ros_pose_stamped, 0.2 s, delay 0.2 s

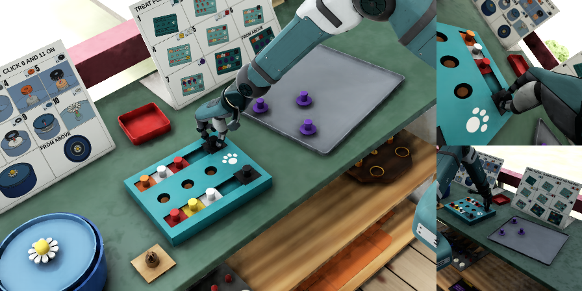R 647 276 870, 1 -1 -100, 91 42 0, 4, tips 15 34 125, 16 62 125, 7 43 69. Camera -222 764 1785, 63 -36 -68, -57 -82 -9
pose: {position: {x: 0.6467, y: 0.2756, z: 0.8696}, orientation: {x: 0.537, y: 0.843, z: -0.003, w: 0.007}}
gripper: {position: 0.0042}
thumb: {thumb_x: 0.0154, thumb_y: 0.0336, thumb_z: 0.1251}
index: {index_x: 0.0158, index_y: 0.0621, index_z: 0.1254}
middle: {middle_x: 0.0065, middle_y: 0.0434, middle_z: 0.0686}

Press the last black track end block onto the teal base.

pose: {position: {x: 0.6468, y: 0.2758, z: 0.8703}, orientation: {x: 0.537, y: 0.843, z: -0.004, w: 0.006}}
gripper: {position: 0.0101}
thumb: {thumb_x: 0.0154, thumb_y: 0.0288, thumb_z: 0.1252}
index: {index_x: 0.0156, index_y: 0.0669, index_z: 0.1259}
middle: {middle_x: 0.0065, middle_y: 0.0433, middle_z: 0.0688}
